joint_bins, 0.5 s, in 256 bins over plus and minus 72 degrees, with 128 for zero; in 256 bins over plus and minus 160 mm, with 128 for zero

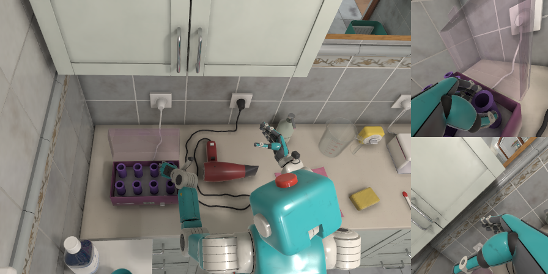R joints 38 -13 -22 141 2 -86 102, 327 24 469, 42 90 13, 91 -42 -9, 63, tips 10 -8 81, 14 69 82, 3 70 83, -8 70 80, -19 69 68. L joints 19 12 2 78 -21 -52 85, 436 272 100, 55 -12 -83, -36 -93 -11, 27, tips 10 -10 82, 13 -46 83, 3 -47 82, -8 -42 80, -19 -43 72. Torso joints 509. Camera -184 269 1232, 55 -10 -83, -6 -99 8

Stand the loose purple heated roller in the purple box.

128 128 128 128 128 128 128 255 128 128 128 128 128 128 128 128 128 128 128 128 128 128 128 129 127 128 122 126 133 130 48 127 129 129 128 128 128 128 128 128 128 128 128 128 128 128 128
